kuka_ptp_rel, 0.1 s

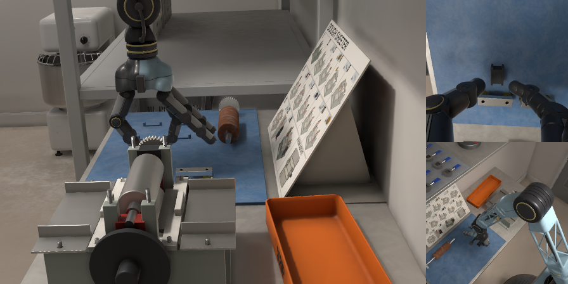R joints -2 36 6 120 -9 24 9, 611 68 75, 0 0 -100, 99 10 0, 35, tips 0 -30 176, 30 124 158, 0 29 178, -30 125 157. Torso joints 540. Camera 892 -1083 503, -12 93 -35, 99 12 -4

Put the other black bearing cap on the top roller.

PTP_REL {A1 -0.12, A2 0.01, A3 -0.07, A4 0.10, A5 -0.01, A6 -0.13, A7 0.08}
GRIP(36.1)
